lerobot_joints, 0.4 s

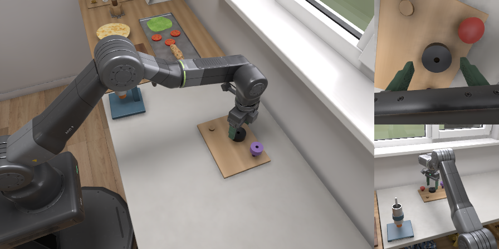R joints 0 64 38 0 78 -115, 768 -60 58, 0 0 -100, 90 43 0, 80. Torso joints 391. Base. Camera 413 -505 792, 20 57 -79, 93 -36 -2
{"j1.pos": -0.4, "j2.pos": 63.8, "j3.pos": 38.2, "j4.pos": 0.0, "j5.pos": 78.0, "j6.pos": -115.1, "grip.pos": 73, "t1.pos": 391.3, "forward.pos": 0.0, "left.pos": 0.0, "turn_left.pos": 0.0}

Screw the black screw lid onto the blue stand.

{"j1.pos": -0.5, "j2.pos": 64.0, "j3.pos": 38.5, "j4.pos": 0.0, "j5.pos": 77.5, "j6.pos": -115.0, "grip.pos": 73, "t1.pos": 391.1, "forward.pos": 0.0, "left.pos": -0.2, "turn_left.pos": 0.0}
